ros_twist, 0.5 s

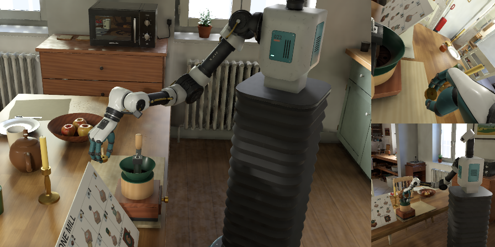R 542 -450 156, 1 -1 -100, 99 -12 1, 25, tips 15 27 124, 24 67 125, 6 68 125, -10 41 57, -22 41 52. Base. Camera 1534 464 902, -79 -46 -41, -52 85 4

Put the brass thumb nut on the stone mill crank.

twist: {linear: {x: 0.023, y: 0.153, z: 0.148}, angular: {x: 0.00, y: -0.01, z: 0.19}}
gripper: {position: 0.010}
thumb: {thumb_x: 0.002, thumb_y: 0.001, thumb_z: -0.001}
index: {index_x: 0.000, index_y: 0.000, index_z: 0.000}
middle: {middle_x: 0.000, middle_y: 0.000, middle_z: 0.000}
ring: {ring_x: -0.002, ring_y: 0.003, ring_z: -0.002}
little: {little_x: -0.001, little_y: 0.002, little_z: -0.002}
cmd_vel: {linear: {x: 0.000, y: 0.000}, angular: {z: 0.000}}
